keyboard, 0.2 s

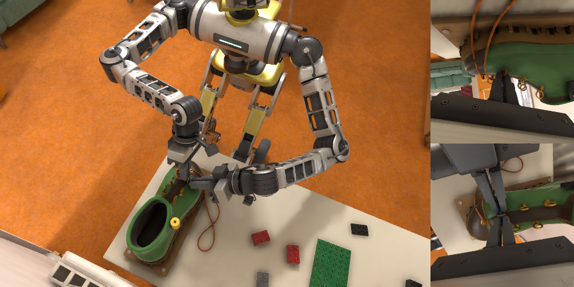R -62 738 348, -5 93 -35, -39 -34 -85, 5. L -33 754 328, -84 50 19, -39 -34 -85, 5. Base. Camera 862, 3 85 52, 100 -3 0

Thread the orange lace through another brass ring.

R> x5 L> z11
